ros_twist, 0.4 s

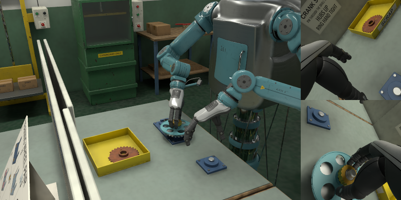R 393 26 74, 1 -1 -100, 68 74 0, 53, tips 15 13 124, 22 80 126, 4 80 125. L 424 281 141, 0 1 -100, -97 26 0, 96, tips 15 12 123, 21 -103 125, 4 -106 126. Base. Camera 880 951 624, -34 -85 -39, -92 39 -3

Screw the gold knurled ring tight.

right_twist: {linear: {x: 0.001, y: -0.002, z: -0.001}, angular: {x: -0.01, y: 0.01, z: 1.84}}
right_gripper: {position: 0.052}
right_thumb: {thumb_x: 0.000, thumb_y: 0.000, thumb_z: 0.000}
right_index: {index_x: 0.000, index_y: 0.000, index_z: 0.000}
right_middle: {middle_x: 0.000, middle_y: 0.000, middle_z: 0.000}
left_twist: {linear: {x: 0.000, y: 0.000, z: 0.000}, angular: {x: 0.00, y: 0.00, z: 0.00}}
left_gripper: {position: 0.096}
left_thumb: {thumb_x: 0.000, thumb_y: 0.000, thumb_z: 0.000}
left_index: {index_x: 0.000, index_y: 0.000, index_z: 0.000}
left_middle: {middle_x: 0.000, middle_y: 0.000, middle_z: 0.000}
cmd_vel: {linear: {x: 0.000, y: 0.000}, angular: {z: 0.000}}
